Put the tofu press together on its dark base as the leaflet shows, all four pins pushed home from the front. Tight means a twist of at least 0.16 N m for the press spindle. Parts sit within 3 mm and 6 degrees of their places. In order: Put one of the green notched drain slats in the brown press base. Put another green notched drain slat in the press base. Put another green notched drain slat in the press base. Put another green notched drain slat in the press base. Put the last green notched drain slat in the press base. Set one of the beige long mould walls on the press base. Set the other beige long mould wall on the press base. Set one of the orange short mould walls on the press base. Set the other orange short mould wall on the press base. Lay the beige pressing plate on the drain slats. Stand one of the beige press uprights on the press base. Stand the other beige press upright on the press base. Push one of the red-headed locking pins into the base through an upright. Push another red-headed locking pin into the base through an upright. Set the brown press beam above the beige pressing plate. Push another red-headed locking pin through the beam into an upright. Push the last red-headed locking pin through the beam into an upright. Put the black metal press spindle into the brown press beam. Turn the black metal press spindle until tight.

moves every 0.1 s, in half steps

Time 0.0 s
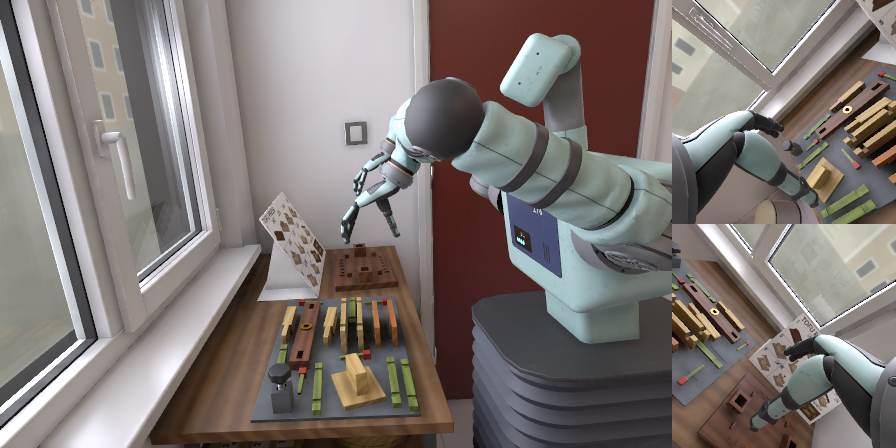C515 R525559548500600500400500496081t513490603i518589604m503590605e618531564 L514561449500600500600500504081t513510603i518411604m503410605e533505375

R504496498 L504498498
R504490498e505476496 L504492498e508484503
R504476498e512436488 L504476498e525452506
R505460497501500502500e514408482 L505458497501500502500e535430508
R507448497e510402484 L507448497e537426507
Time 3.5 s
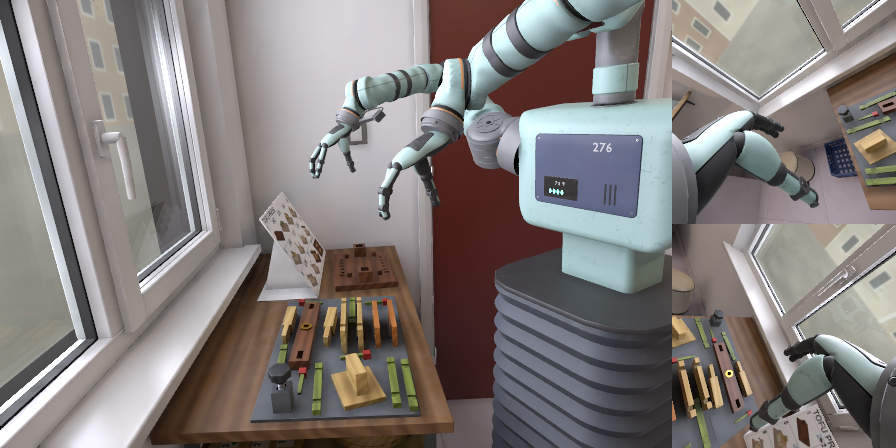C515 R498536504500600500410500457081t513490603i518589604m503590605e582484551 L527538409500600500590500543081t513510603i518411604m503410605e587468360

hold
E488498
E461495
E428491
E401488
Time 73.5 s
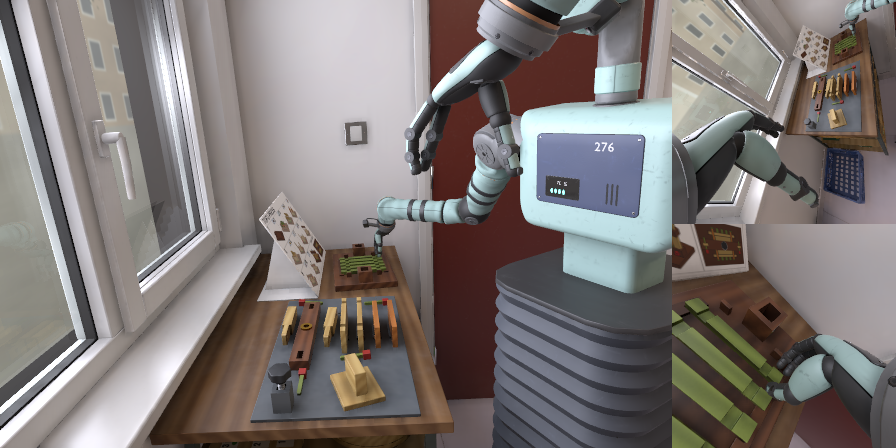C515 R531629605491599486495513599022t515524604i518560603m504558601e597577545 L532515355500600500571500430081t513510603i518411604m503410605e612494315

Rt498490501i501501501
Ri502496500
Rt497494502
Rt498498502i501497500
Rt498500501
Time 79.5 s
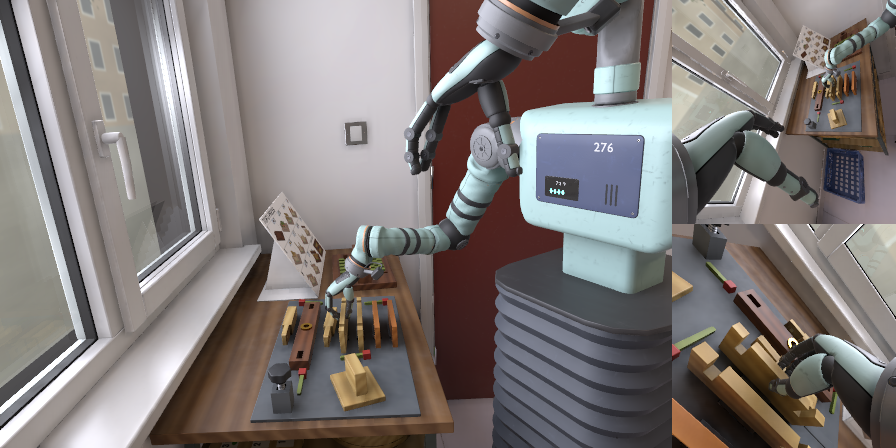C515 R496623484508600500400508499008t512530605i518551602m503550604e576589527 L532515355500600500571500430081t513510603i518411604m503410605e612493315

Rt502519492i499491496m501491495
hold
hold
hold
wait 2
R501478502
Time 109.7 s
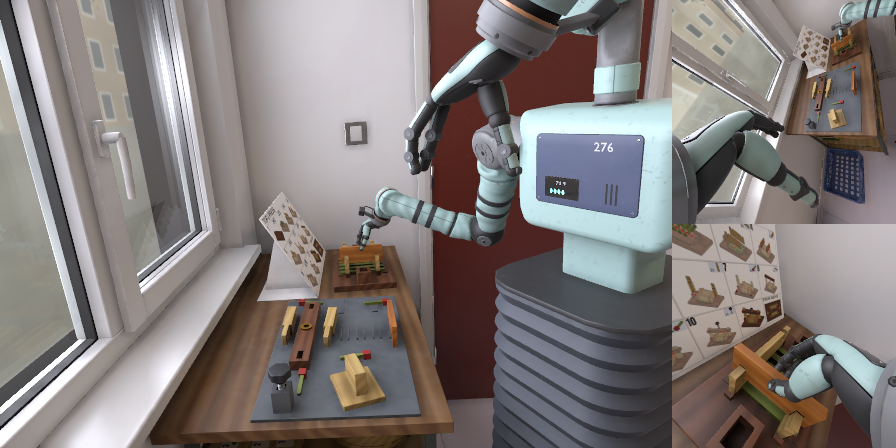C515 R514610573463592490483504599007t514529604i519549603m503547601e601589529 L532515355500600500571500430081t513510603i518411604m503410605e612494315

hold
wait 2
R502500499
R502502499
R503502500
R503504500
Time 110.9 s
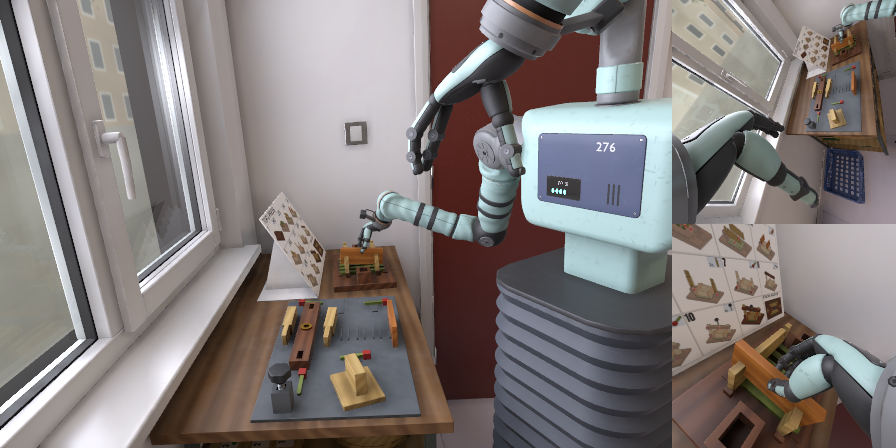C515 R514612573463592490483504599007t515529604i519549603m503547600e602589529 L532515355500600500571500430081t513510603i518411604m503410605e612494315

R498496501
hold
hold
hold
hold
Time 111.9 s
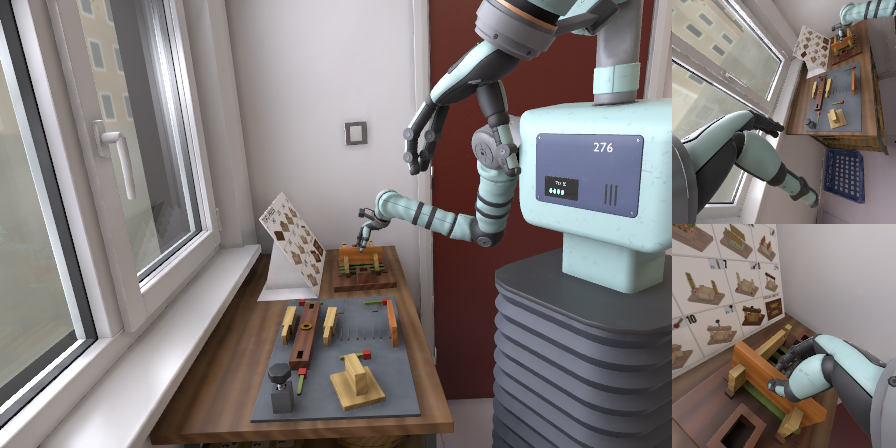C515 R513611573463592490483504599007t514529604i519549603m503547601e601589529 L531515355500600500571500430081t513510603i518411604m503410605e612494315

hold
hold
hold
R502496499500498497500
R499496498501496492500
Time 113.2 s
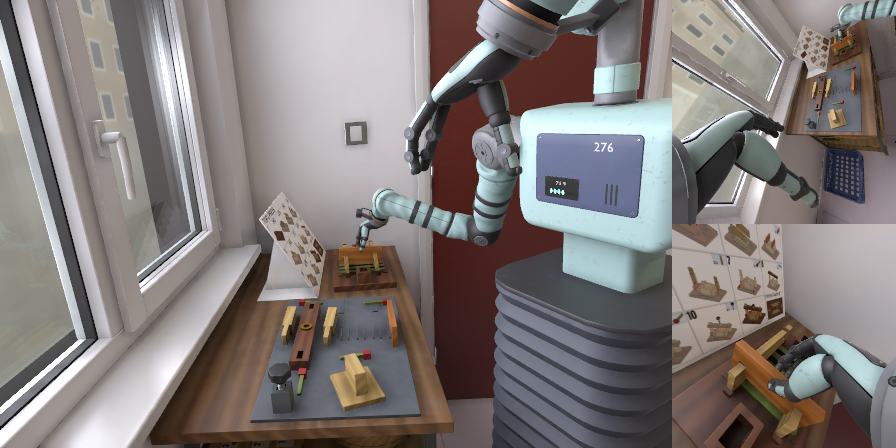C515 R513611573468594490482504598007t515529604i519549603m503547601e599589530 L532515355500600500571500430081t513510603i518411604m503410605e612494315

hold
hold
hold
R503494500500498500500
R504492502500496500500
R504490502
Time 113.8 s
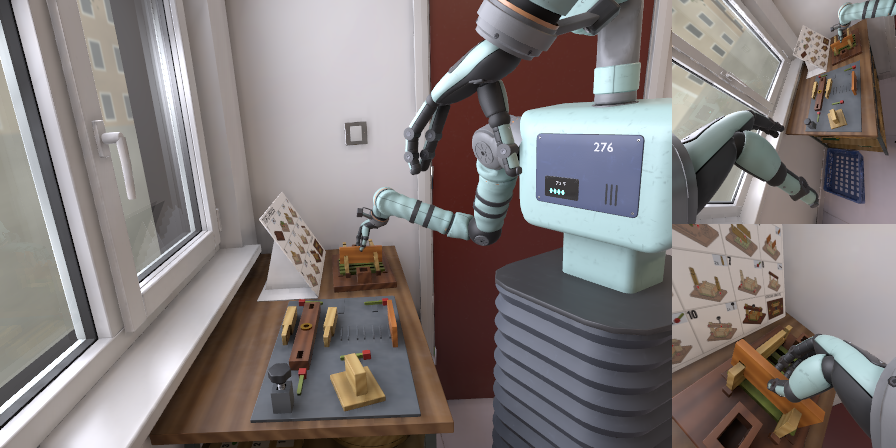C515 R514610574469594490481504598007t515529604i519549603m503547601e600588530 L532515355500600500571500430081t513510603i518411604m503410605e612494315

hold
hold
R502496499
hold
hold
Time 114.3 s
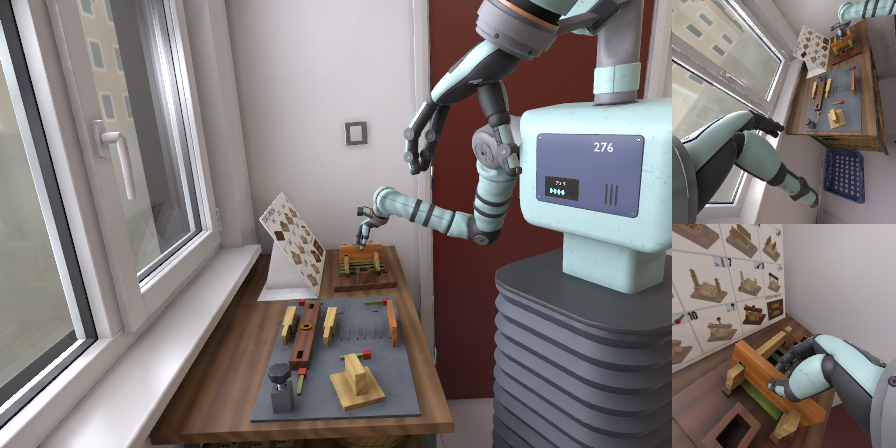C515 R514610574469594490480504598007t515529604i519549603m503547601e600588530 L532515355500600500571500430081t513510603i518411604m503410605e612494315

R502498499
R502502499
R503504500
R503504500
R503504500
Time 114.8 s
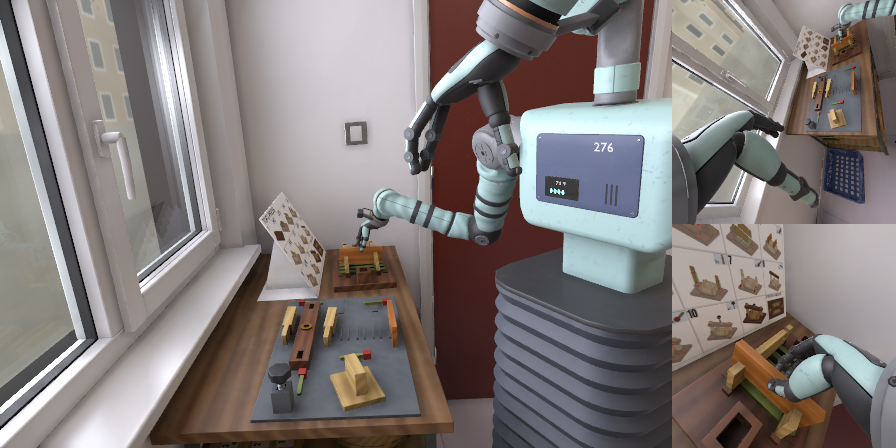C515 R514611574469594490480504598007t515529604i519549603m503547601e600588530 L532515355500600500571500430081t513510603i518411604m503410605e612494315

R503506500
R502508499
R501512502
R501498502
hold
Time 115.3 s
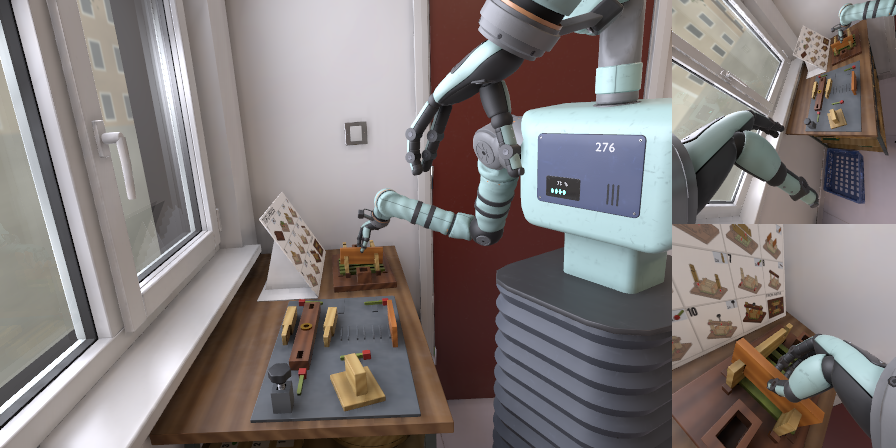C515 R514611573469594490480504598007t515529604i519549603m503547600e600589530 L532515355500600500571500430081t513510603i518411604m503410605e612494315

hold
hold
hold
hold
R501492502
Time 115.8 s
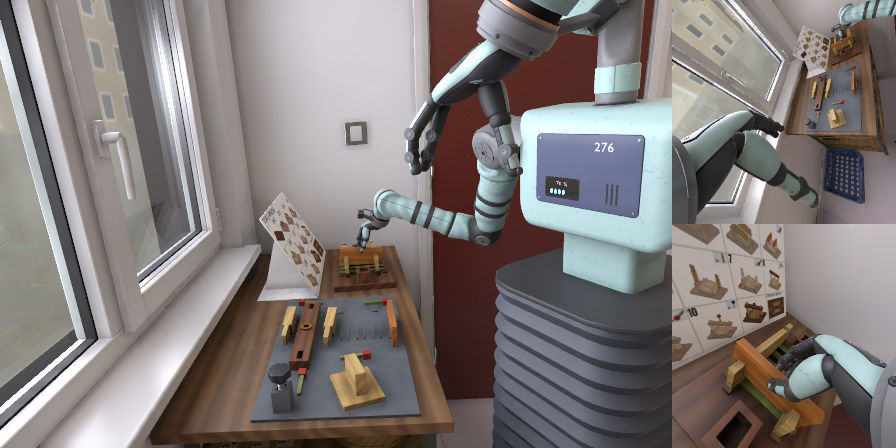C515 R514611573469594490480504598007t515529604i519549603m503547601e600589530 L532515355500600500571500430081t513510603i518411604m503410605e612494315

R501488502
hold
hold
hold
R502496499502498499500
R502496499502496496500
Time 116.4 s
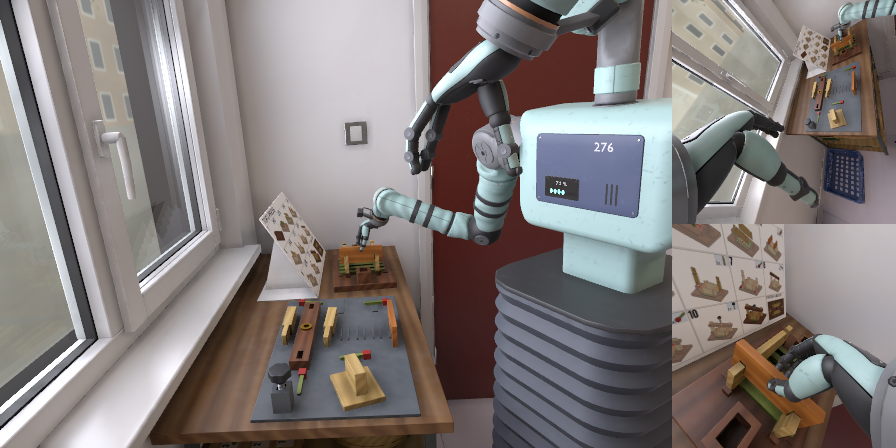C515 R513610573470595490479504598007t515529604i519549603m503547601e600588530 L532515355500600500571500430081t513510603i518411604m503410605e612494315

hold
R503496500500498500500
hold
R502496499500500500500
hold
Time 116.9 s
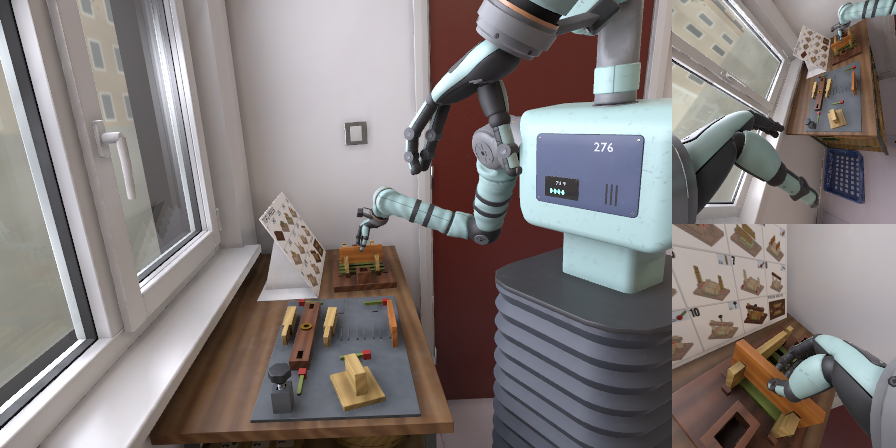C515 R514610574471595490478504598007t515529604i519549603m503547601e600588531 L532515355500600500571500430081t513510603i518411604m503410605e612494315

hold
hold
R503496500
R503494500
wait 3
R503496500500502500500
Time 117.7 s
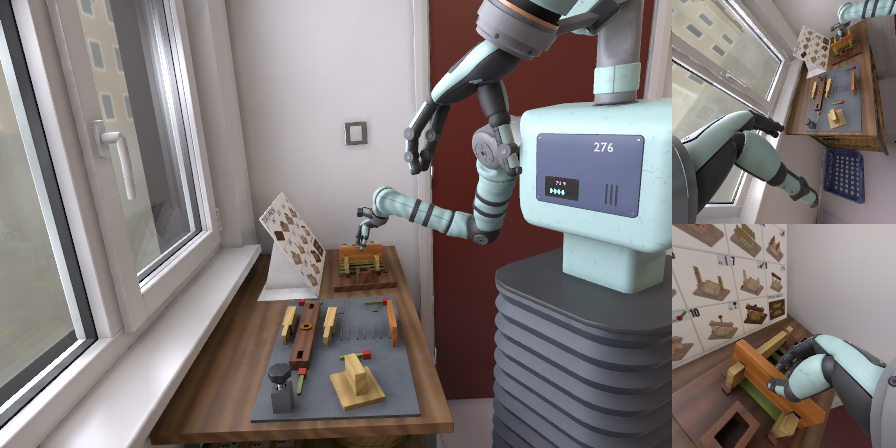C515 R514610574471595490478504598007t515529604i519549603m503547601e599588531 L532515355500600500571500430081t513510603i518411604m503410605e612494315

R502494499500504500500
R502496499
hold
hold
R503498500
hold
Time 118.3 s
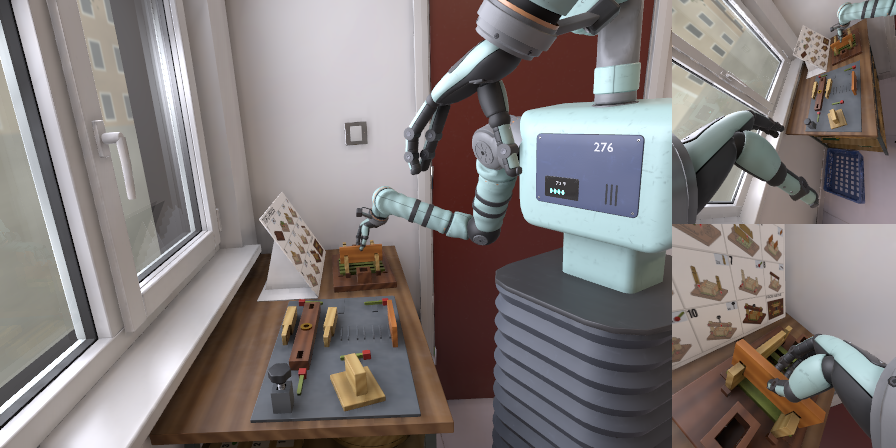C515 R513610574471595490480504598007t515529604i519549603m503547601e599588531 L532515355500600500571500430081t513510603i518411604m503410605e612494315

hold
R503494498
hold
hold
R502498499
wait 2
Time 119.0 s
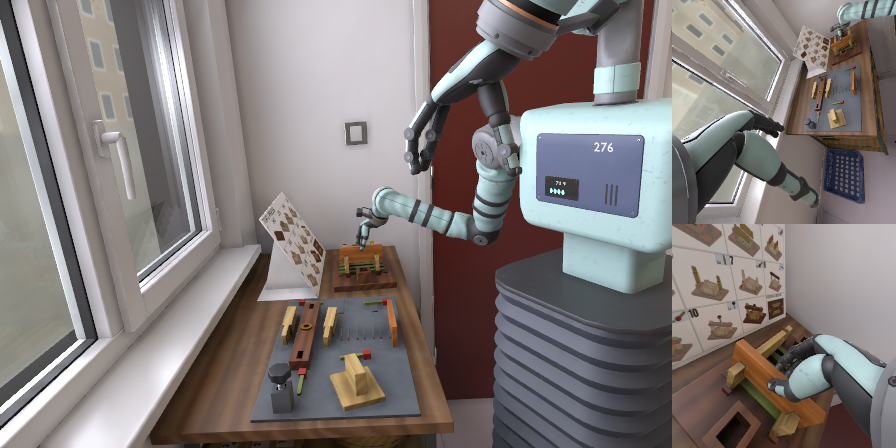C515 R513610573471595490480504598007t515529604i519549603m503547601e599589530 L532515355500600500571500430081t513510603i518411604m503410605e612494315

hold
R503498500
R503502500
R503504500
R503502500
R502506499
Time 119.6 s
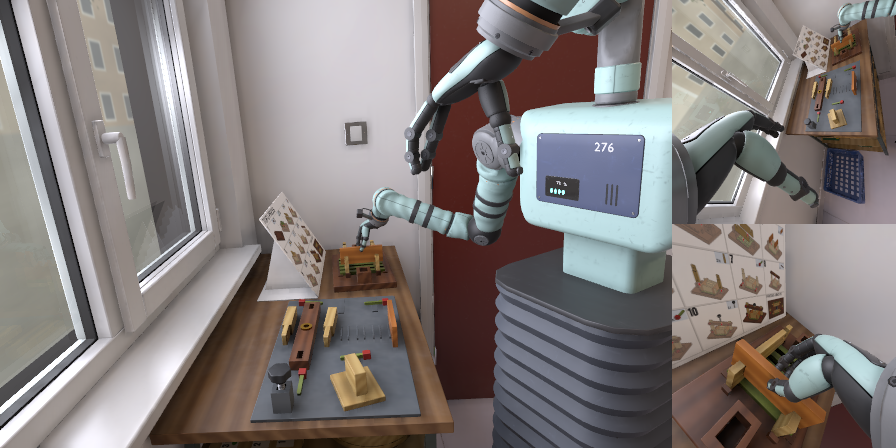C515 R514611573471595490480504598007t515529604i519549603m503547600e599589530 L532515355500600500571500430081t513510603i518411604m503410605e612493315

R502510499
R503512500
R501496502
hold
hold
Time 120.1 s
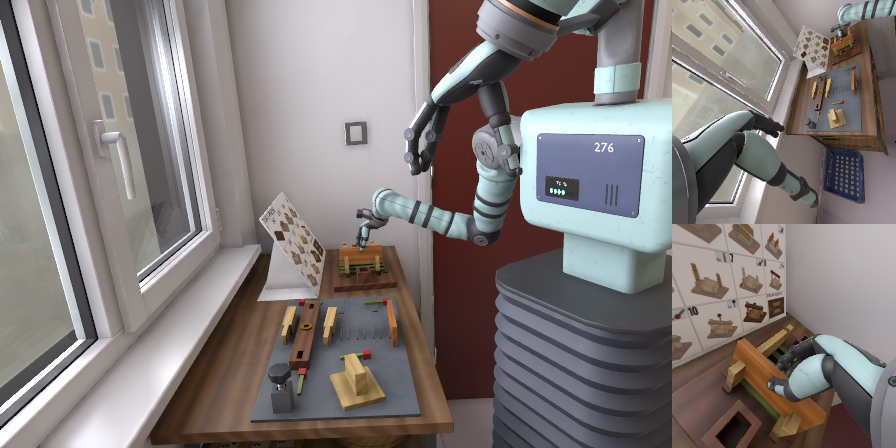C515 R513611573471595490480504598006t516529604i519550604m503547600e599589530 L531515355500600500571500430081t513510603i518411604m503410605e612494315

hold
hold
hold
R503492500
R502488499
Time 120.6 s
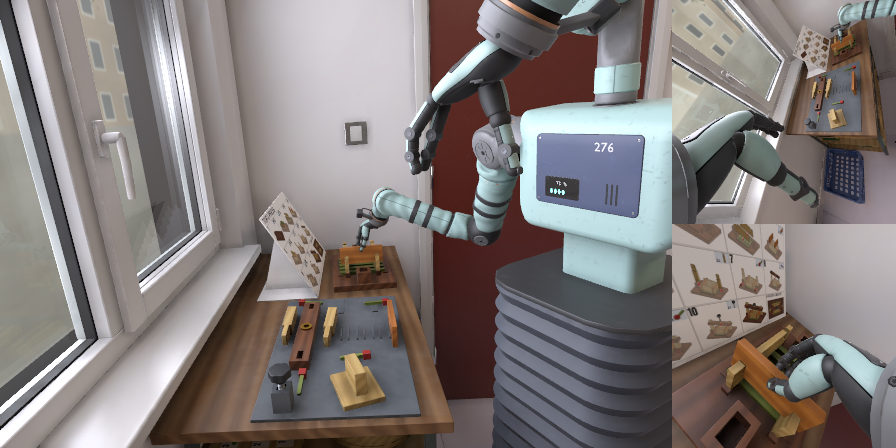C515 R514610573471595490480504598007t516529604i519550604m503547600e599589530 L532515355500600500571500430081t513510603i518411604m503410605e612494315

R502490499
hold
hold
hold
R502496499504498502500
R503496498510496503500
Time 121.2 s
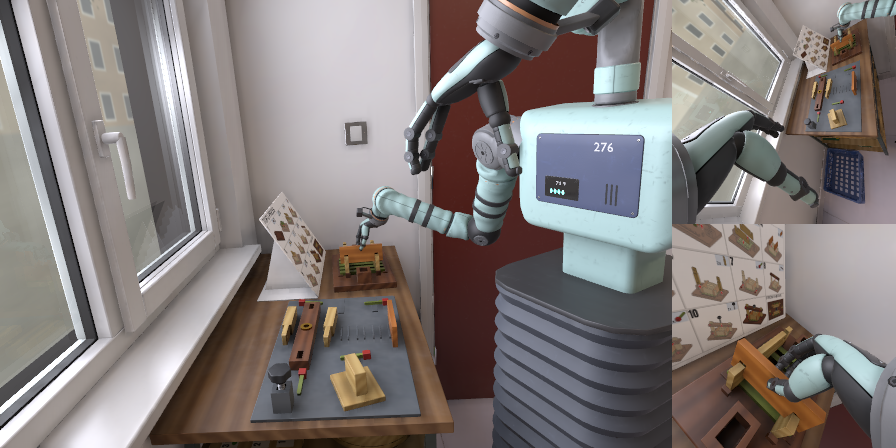C515 R513610573470595491479502598007t516529604i519550604m503547600e599589530 L532515355500600500571500430081t513510603i518411604m503410605e612494315

R503496498511496501500
R503496498510498503500
R502498499
hold
R503498500
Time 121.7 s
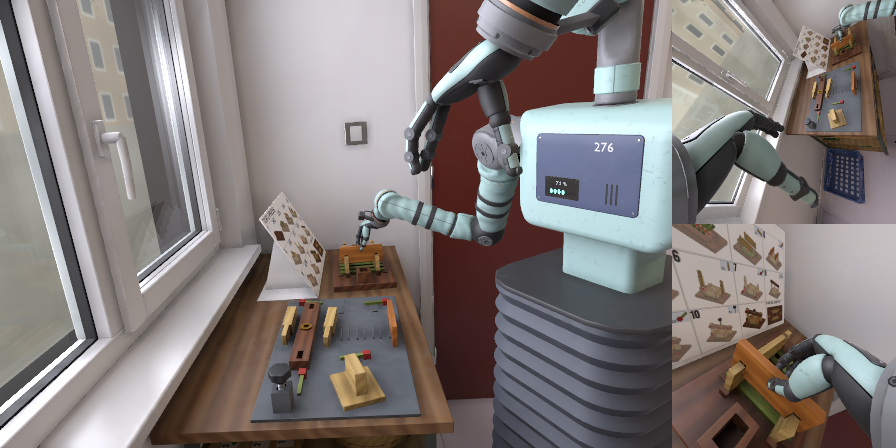C515 R514610573469595497478496597007t516529604i519550604m503547600e601589529 L532515355500600500571500430081t513510603i518411604m503410605e612494315

hold
hold
hold
R503500500
R503502500
R502504499
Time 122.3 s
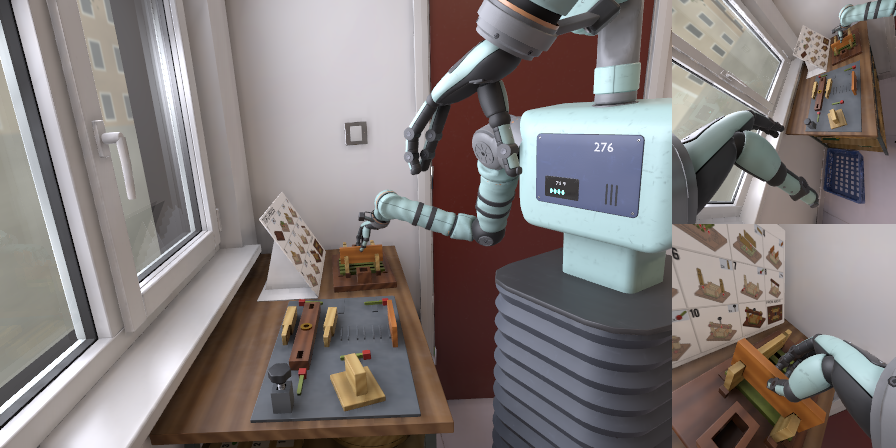C515 R514611573469595497478496597007t516529604i519550604m503547600e602589529 L532515355500600500571500430081t513510603i518411604m503410605e612494315

R502504499
R503504500
R503506500
R502508499
R502508499
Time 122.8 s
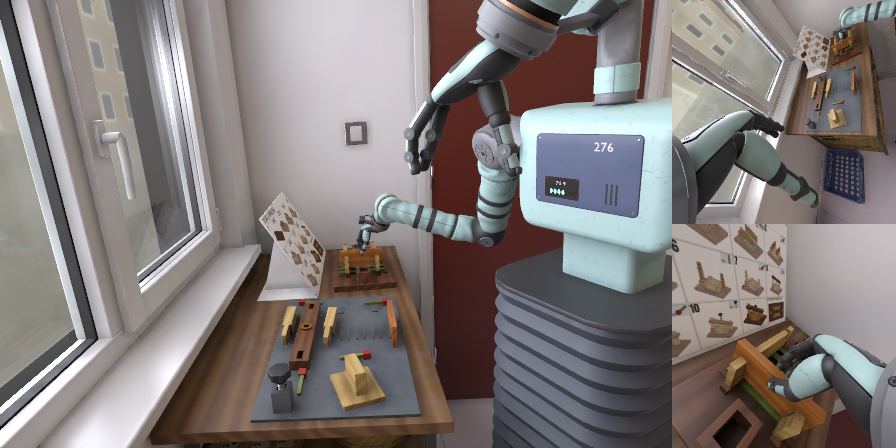C515 R514613573469595497478496597007t516529604i519550604m503547600e602589529 L532515355500600500571500430081t513510603i518411604m503410605e612494315

R503506500
R503506500
R502508499
R502508499
R501506502
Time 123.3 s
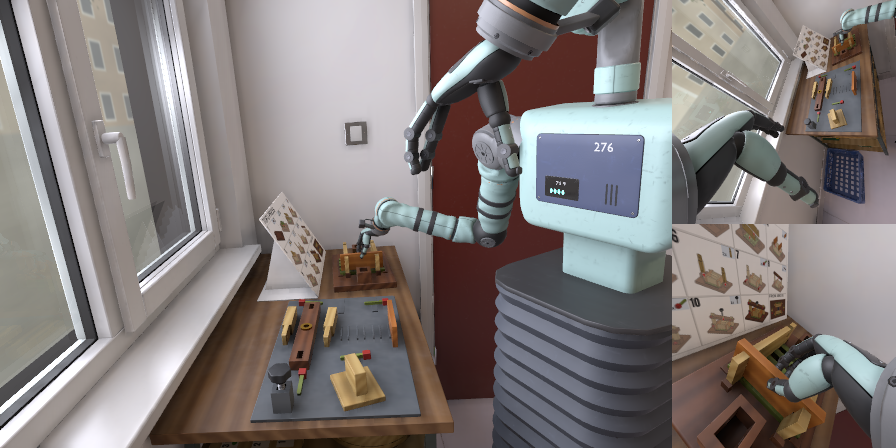C515 R514616573469595497478496597007t516529604i519550604m503547600e602590528 L532515355500600500571500430081t513510603i518411604m503410605e612494315

R503506500
hold
hold
hold
Rt496492500i500504500m500505500
Rt497492500i499505500
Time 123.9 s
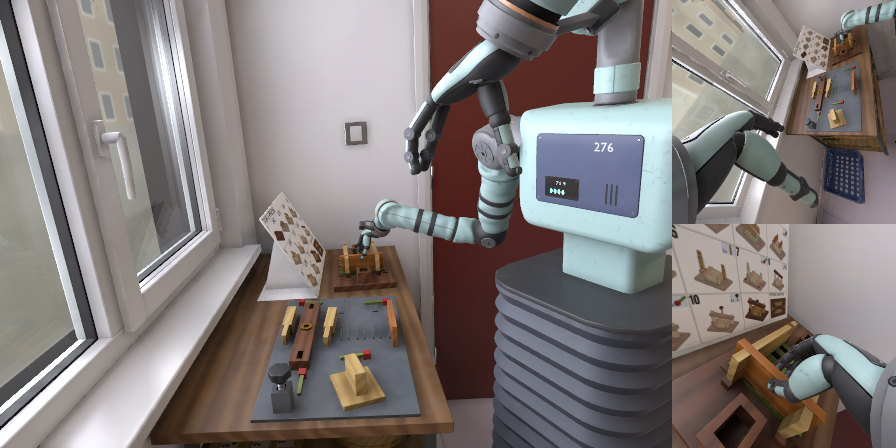C515 R514617573469595497478496597011t514527604i519551603m503549600e603590528 L532515355500600500571500430081t513510603i518411604m503410605e612494315

Rt497492499m501505499
Rt499494500i499505500m500506501
Rt499499501i500505501m500504503
Rt499501501i500503501m500500502
Ri500501501m500498501
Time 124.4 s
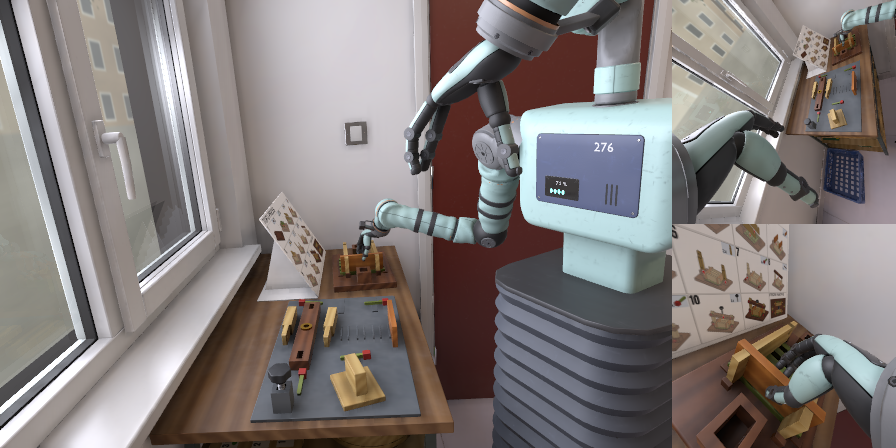C515 R514617573469595497478496597023t512521604i518558604m503554602e603590528 L532515355500600500571500430081t513510603i518411604m503410605e612494315

Rm500499502
Rm500500502
Ri500500501m500501502
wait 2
R501480502
R502460496500498500500
R505448478500488503500e512490511
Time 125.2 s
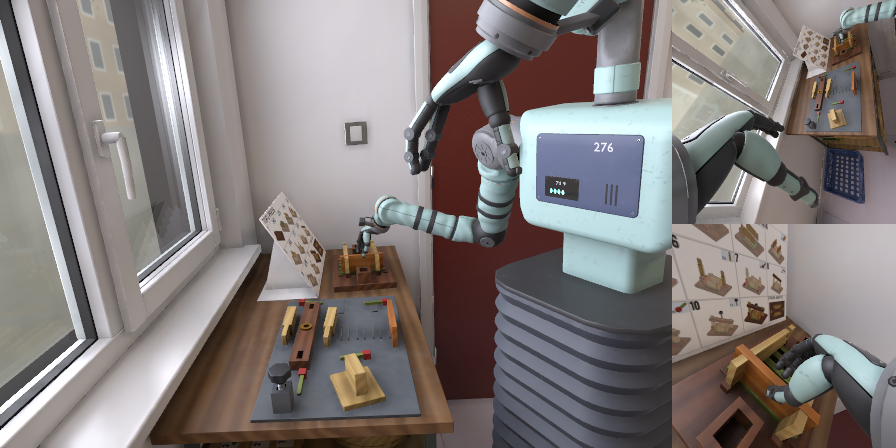C515 R514613573469595497477496597022t512522604i518558606m503554605e602589528 L532515355500600500571500430081t513510603i518411604m503410605e612494315

R510446454498476504500e530488512
R516466424495462507500e550490501
R519490398493452508500e563490493
R520504387491448507500
R519512385489448509500
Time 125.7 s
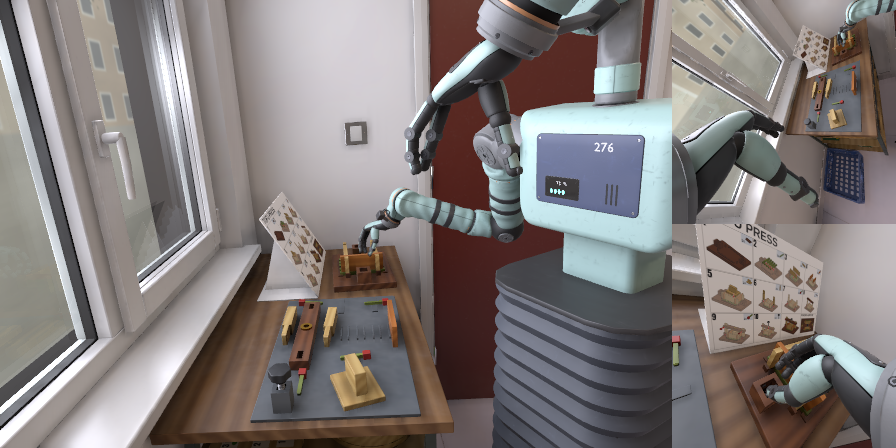C515 R517607550468593481444497583022t512522604i518558606m503554605e616586528 L532515355500600500571500430081t513510603i518411604m503410605e612494315

R517516387488448507500
R517516387488446504500
R518516388488446504500
R517516389485448504500
R516516388487448503500
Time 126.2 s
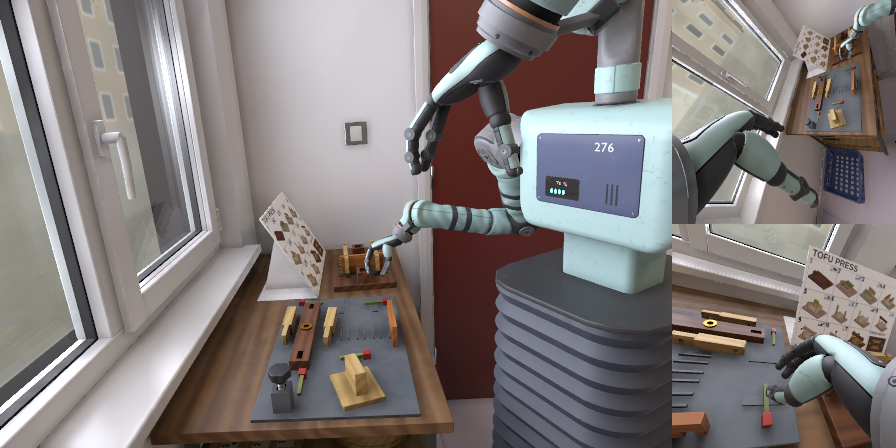C515 R521612518479588458411500546022t512522604i518558606m503554605e625582528 L532515355500600500571500430081t513510603i518411604m503410605e612494315

R516516388487448503500
R515516391487448500500
R515514396488452497500e468500521
R511512417489462499500e469506512
R508510440492472499500e472506510
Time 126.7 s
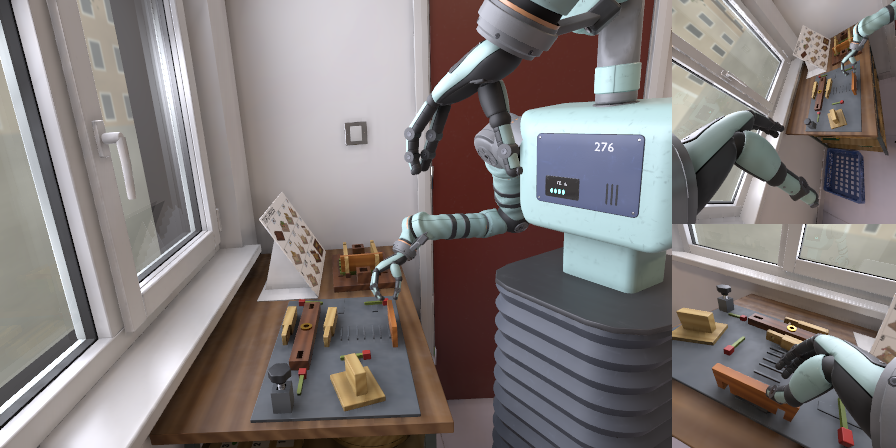C515 R525616490500583445400503504022t512522604i518558606m503554605e620582533 L532515355500600500571500430081t513510603i518411604m503410605e612494315

R507510461496482498500e480506503
R504508479497490500500
R503504490
hold
hold
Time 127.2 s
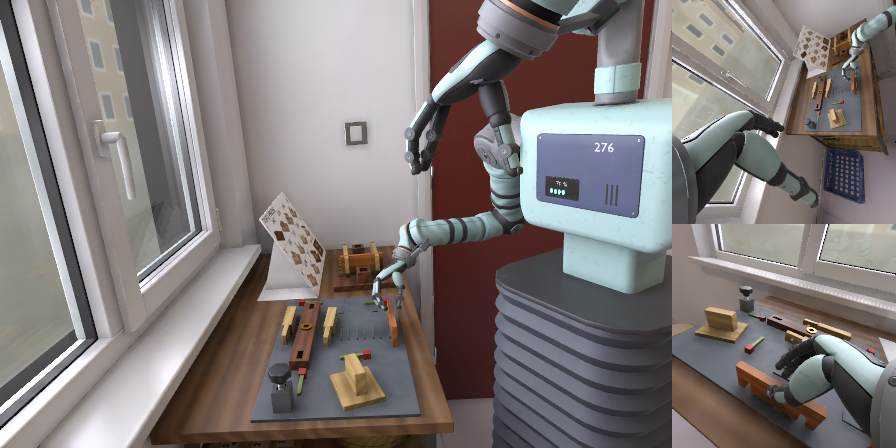C515 R526619483506582443400503495022t512522604i518558606m503554605e617583533 L532515355500600500571500430081t513510603i518411604m503410605e612494315

hold
hold
R501498502
hold
R501498502
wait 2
R501510502
R501524502
R501524502
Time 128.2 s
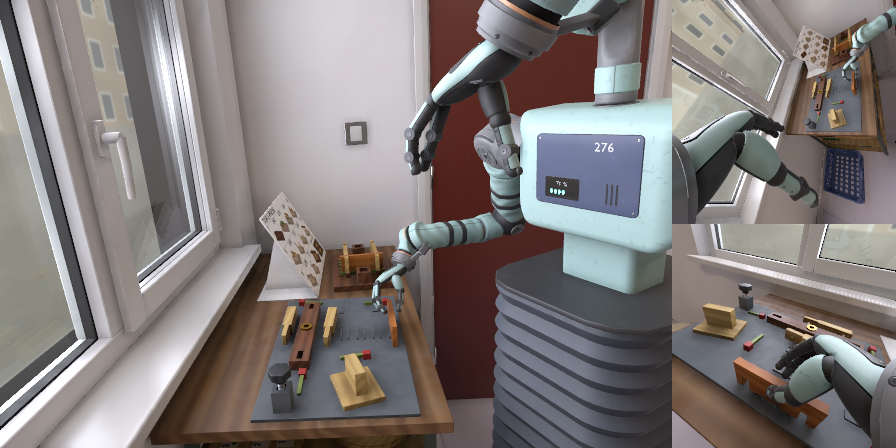C515 R526622484506582443400503495022t512522604i518558606m503554605e617583532 L532515355500600500571500430081t513510603i518411604m503410605e612494315

R500516500
R503508500502500499500
R503500500
hold
hold
Rt500507500i500494500m500495501
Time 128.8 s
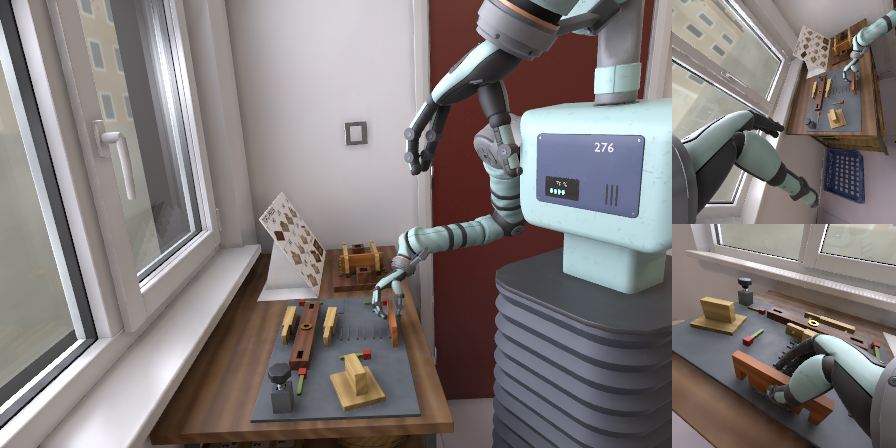C515 R526624484506582443400504495022t512522604i518558606m503554605e617584531 L532515355500600500571500430081t513510603i518411604m503410605e612494315

Rt501513498i500490498m500491496
Rt502515496i500490497m500491496
Rt503516495i500490497m501491496
Rt503517493i500491496m501491495
Rt502518492
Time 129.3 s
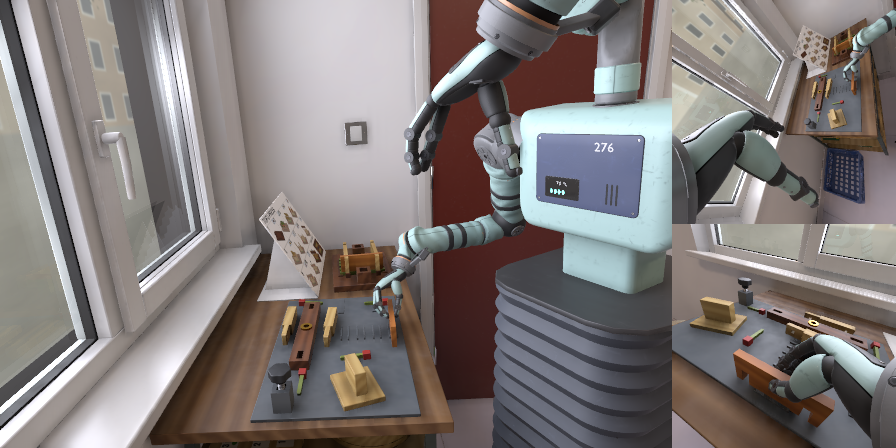C515 R526625484506582443400504495007t513530604i519550604m504549603e617584531 L532515355500600500571500430081t513510603i518411604m503410605e612494315

Ri499491496
hold
hold
R501478502
R502460506500502500500
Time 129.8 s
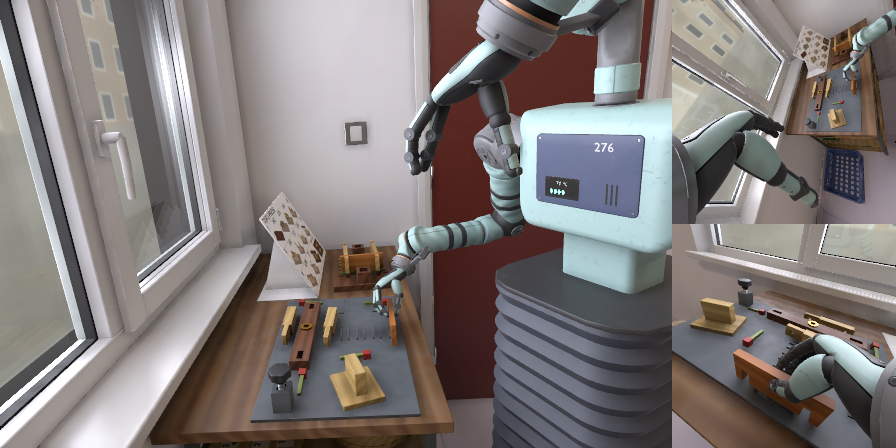C515 R526623484506582443400504495007t513530603i519550604m504548603e617583532 L532515355500600500571500430081t513510603i518411604m503410605e612494315

R499452531500512500500
R496448562498524501500e524480511
R494450589498532501500e532476511
R493452603501538502500e533474512
R492454609501542502500e529476510
